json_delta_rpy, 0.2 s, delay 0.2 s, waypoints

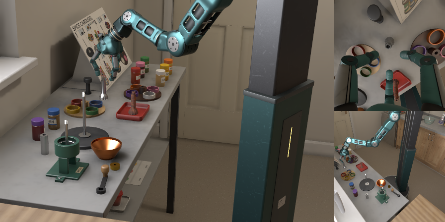R 621 6 113, 14 0 -99, -75 -66 -10, 56, tips 0 -36 153, 31 18 152, -31 18 152. Base. Camera -842 1385 774, 60 -71 -38, -76 -65 4

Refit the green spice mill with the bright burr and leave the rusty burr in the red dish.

{"arm": {"position": {"x": 30.9, "y": -5.5, "z": -1.8}, "rotation": {"roll": 0.0, "pitch": 7.8, "yaw": -5.6}, "grip": 0.37, "thumb": {"thumb_x": 0.0, "thumb_y": -0.1, "thumb_z": 0.0}, "index": {"index_x": -0.4, "index_y": -0.5, "index_z": 0.1}, "middle": {"middle_x": 0.4, "middle_y": -0.5, "middle_z": 0.0}}, "base": {"forward": 0.1, "left": 0.0, "turn_left": 0.0}}
